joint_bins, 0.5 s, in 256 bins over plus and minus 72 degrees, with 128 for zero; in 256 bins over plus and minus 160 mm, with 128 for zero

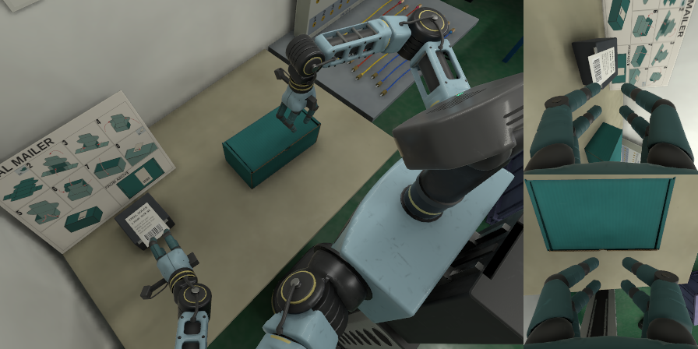R joints 102 41 -90 112 -79 94 -14, 418 -119 1032, 0 0 -100, -9 -100 0, 30, tips 19 -23 131, 19 23 131, -19 23 131, -19 -23 131. L joints 46 112 -86 140 -33 -24 -64, 425 354 948, 88 -14 -46, 45 -7 89, 26, tips 19 21 131, 19 -21 131, -19 -21 131, -19 21 131. Torso joints 691. Base. Camera 88 326 1722, 35 -33 -88, -70 -72 -1

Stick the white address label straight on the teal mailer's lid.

128 128 128 128 128 128 128 69 128 128 128 128 128 128 128 128 128 128 128 128 134 104 104 105 81 109 163 60 128 128 128 128 128 128 128 128 128 128 128 128 128 128 128 128
